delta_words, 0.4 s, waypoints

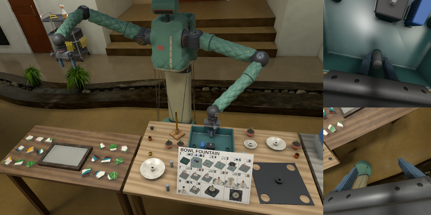R -773 721 1510, 0 100 0, -93 0 37, 110. L 271 1211 1193, 0 100 0, -98 0 21, 33. Base. Camera 1263, -6 62 79, 100 9 0

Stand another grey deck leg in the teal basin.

R right 0 tipaway 0 L right 1 up 20 tipaway 0
